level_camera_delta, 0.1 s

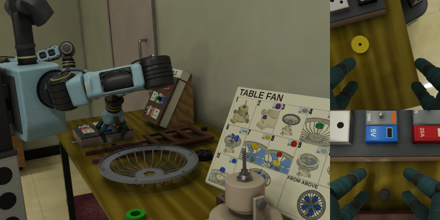R -236 434 1455, -19 88 43, 91 0 41, 49, tips 19 -32 131, 19 32 131, -19 32 131, -19 -32 131. L -451 329 1755, 4 97 -26, -99 0 -16, 78, tips 19 47 131, 19 -47 131, -19 -47 131, -19 47 131. Base. Camera 481, -1 23 97, 100 6 0

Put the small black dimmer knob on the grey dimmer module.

R500507500500500500485t500512500i500488500m500488500r500512500 L500500500500500500501t500500500i500500500m500500500r500499500 B500500500
